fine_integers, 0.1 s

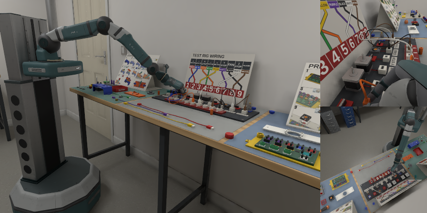R 815 212 50, 33 62 -71, 85 -53 -6, 0, tips 15 37 125, 16 60 126, 7 45 64. Base. Camera 978 -977 297, -24 93 -27, 97 26 3
81461,21203,5002,-22640,-12210,-8785,0,1509,3734,12501,1608,5964,12634,660,4501,6388,0,0,0

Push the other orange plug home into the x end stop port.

81467,21213,4489,-22637,-12206,-8790,0,1604,4613,12256,1746,4946,12334,659,4502,6404,1,0,0
